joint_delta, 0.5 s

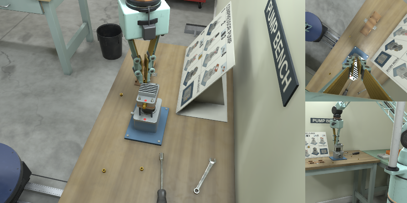R joints -14 46 85 0 49 76, 886 215 192, 0 -1 -100, 88 48 0, 9. Torso joints 164. Base. Camera 1027 -374 725, -12 67 -74, 98 20 2

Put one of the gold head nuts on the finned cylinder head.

R500503498500499605498
